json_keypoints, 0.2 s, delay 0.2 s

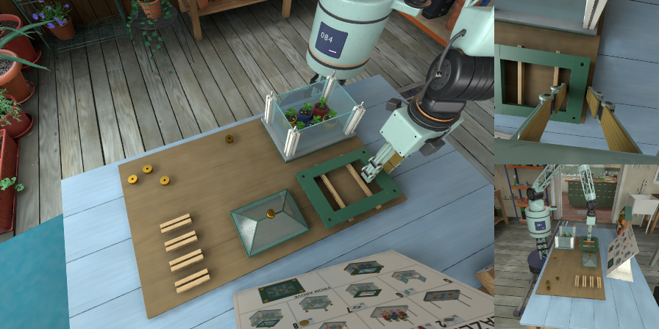R 584 440 40, 0 0 -100, -90 43 0, 56. Base. Camera 1099 393 680, -37 -34 -86, -66 75 -1
{"arm": {"points": [584.3, 439.9, 160.0, 618.6, 423.8, 40.0, 549.9, 456.2, 40.0]}, "base": [0.0, 0.0, 0.000]}

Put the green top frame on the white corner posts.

{"arm": {"points": [584.1, 439.7, 160.3, 600.0, 432.5, 40.3, 568.4, 447.3, 40.3]}, "base": [-0.1, 0.1, 0.000]}
